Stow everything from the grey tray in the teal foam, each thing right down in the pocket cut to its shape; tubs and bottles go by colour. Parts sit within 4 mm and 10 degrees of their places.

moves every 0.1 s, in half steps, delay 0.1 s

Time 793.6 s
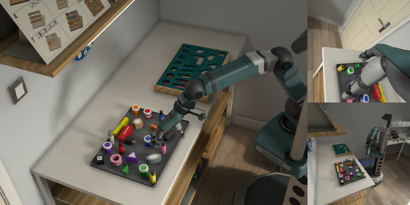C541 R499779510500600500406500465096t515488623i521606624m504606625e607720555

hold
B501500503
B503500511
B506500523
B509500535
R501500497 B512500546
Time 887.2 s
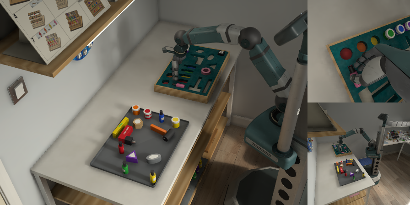C541 R509811651493584446492554584027t515526624i521568626m504568625e591729609

R462462431511488517500
R451476413513484523500
R446488405512484528500
R444492403512484528500
R445494403510482528500
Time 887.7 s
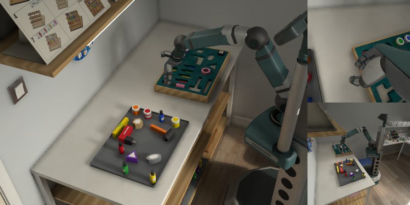C541 R498805633483586452473543586030t515524624i521570626m504570625e595724599

R445494403508482529500
R445494403507484530500
R443496402507484530500
R443496402505484530500
R445496401503484531500
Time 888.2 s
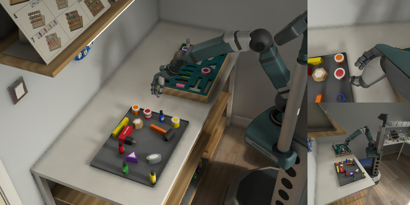C541 R482803607467583455449525582030t515524624i521570626m504570625e596721589

R445496403503486531500
R445496403500486530500
R444496403500486530500
R444498403498486530500
R444498405498486530500
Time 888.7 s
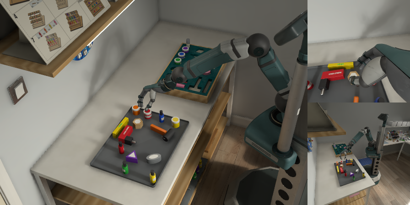C541 R467802582453573450434508575030t515524624i521570626m504570625e591723583

R446498405496486531500
R444496405496486531500
R444498405495488532500
R445502407494488530500
R449508412493488528500
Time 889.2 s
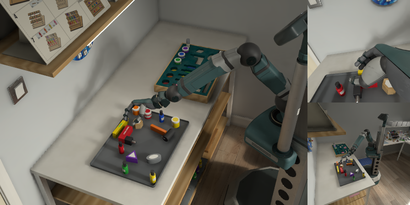C541 R452801558442557442426492566030t515524624i521570626m504570625e581731576

R456524427494490524500
R467540444496492518500
R480544469498496511500
R493536488
R500520500498500501500
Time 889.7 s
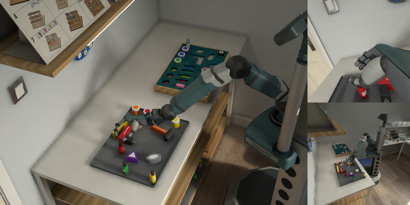C541 R444808545438547437424483562030t515524624i521570626m504570625e571740571

R503510501
hold
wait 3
R499498503
hold
hold
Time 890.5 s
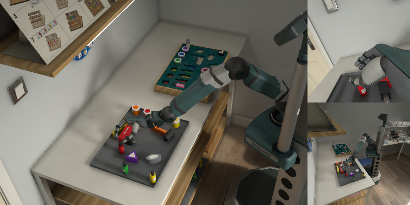C541 R444810545438547437424484563030t515524624i521570626m504570625e570741571

hold
R502514499t501503500i500497500
R503528497t501507499i500495499m500498500
R501538497t500505500i500494500m500495500
R501534497t500504500i500495500
R500522500i500496500m500495500
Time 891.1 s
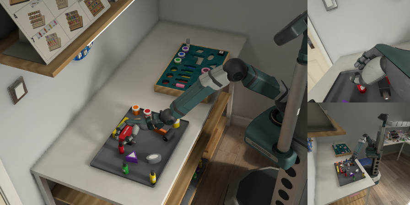C541 R445815545438547437424484563021t515529624i521565625m504567625e568744571

Rt500503500i500494500m500495500
Rt500503500i500495500m500495500
Rt500503500i500495500m500495500
Rt500499500i500499500m500495500
Rm500495500
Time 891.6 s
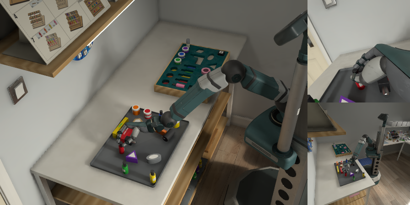C541 R445817545438547437424484563012t515532624i521559626m504559625e568744571

Rm500498500
Rt500506499i500495499m500500499
R500496500t500510498i500493498m500500499
R500484500t501512497i500492497m500498499
R503468503m500497499
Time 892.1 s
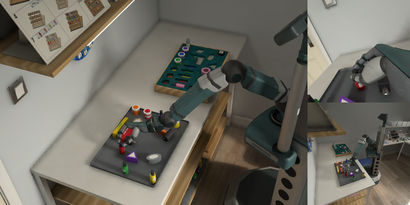C541 R445817545438547437424484563010t515532624i521558626m504558625e568744571

R510450516501502496500t501511497i500492497m500496498
R521442533501504491500
R534450558505508483500
R546466579507510478500
R553480592507512474500
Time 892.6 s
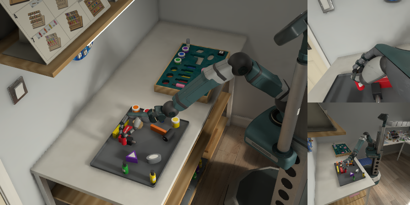C541 R450805554440553440425489565009t515532624i522557625m504557624e578733575

R555490593505512473500
R556496595505512473500
R555496597505512473500
R555494597504514471500
R553494598502514471500
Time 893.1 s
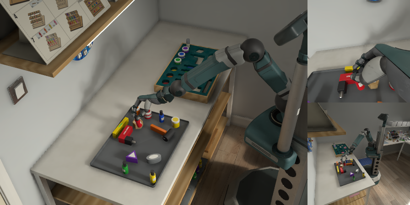C541 R464804578448569449432503573009t515532624i522557625m504557624e590724582

R553496598502514471500
R553496600500514472500
R553496600500514472500t502511497m500498500
R553496600498514471500
R553496600498516471500
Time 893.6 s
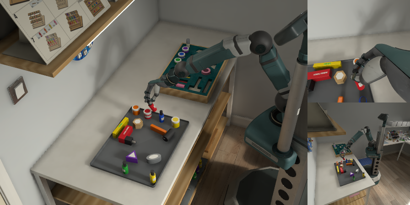C541 R479803603461581456444518581009t515533624i522557625m504557625e597720588

R554496602496516472500
R554498602494516472500
R554496602495516474500
R554496602493516475500
R554498602490516474500
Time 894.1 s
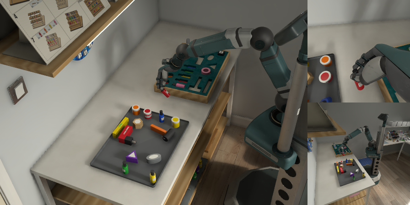C541 R492802625473586456461532586009t515533624i522557625m504556625e598721594

R554498602490516474500
R554500602489516474500
R554502602487516477500
R552508596487516477500t503511497
R545524582489512481500
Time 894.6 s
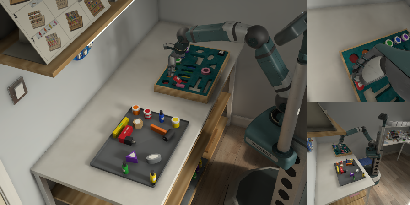C541 R507802653487586451485547587009t515533624i522557625m504556625e594727607

R535540562491510486500
R519544536
R507538514499502496500t502508498i499494498m500499499
R503522501
R502510499500500500500
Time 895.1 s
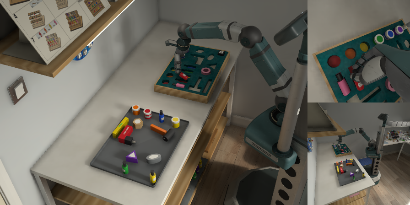C541 R513811663492584446494553584009t516532624i522557625m504556625e591732614

hold
R500498500
hold
R498500501499496498500
R498502501499494496500
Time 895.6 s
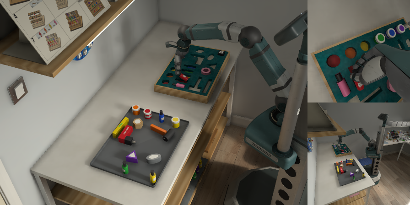C541 R513812663491584446494553584009t516532624i521557625m504556624e591732614

R498510501498494494500t502509497i499493498
R497516499499496496500
R497520499499498498500
R500518500t501507498i500494498
R502512499t500502500i500498500m500499500
